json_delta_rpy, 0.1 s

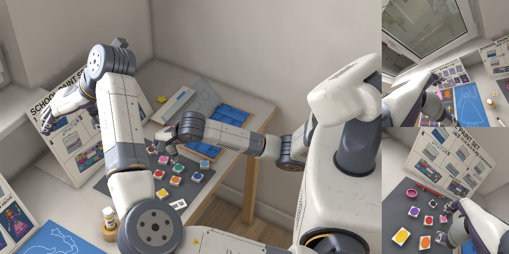R 532 -351 85, 0 0 -100, 82 -57 0, 42, tips 15 18 124, 23 75 126, 6 75 125, -10 40 66, -22 39 60. L 625 -10 518, 0 0 -100, -100 0 0, 96, tips 15 12 123, 21 -106 124, 4 -106 125, -13 -107 122, -28 -104 102. Base. Camera 204 746 1310, 16 -70 -69, -98 -21 -1

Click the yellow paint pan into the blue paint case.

{"right": {"position": {"x": -1.3, "y": 21.0, "z": -6.5}, "rotation": {"roll": 0.0, "pitch": -0.1, "yaw": -1.1}, "grip": 0.44}}
